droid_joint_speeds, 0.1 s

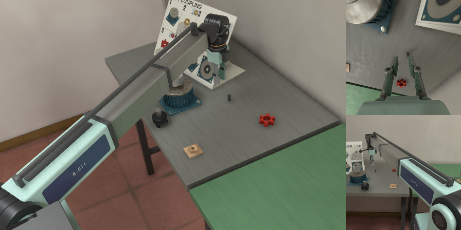R joints 69 94 246 206 0 -94 -86, 380 -847 112, 0 0 -100, 30 -95 0, 26. Torso joints 663. Base. Camera -673 -97 975, 70 -35 -62, -53 -84 -13

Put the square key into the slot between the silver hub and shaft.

[0.05, -0.12, 0.011, 0.013, -0.01, 0.12, 0.06, 0.73, 0.000, 0.000, 0.000, 0.00]
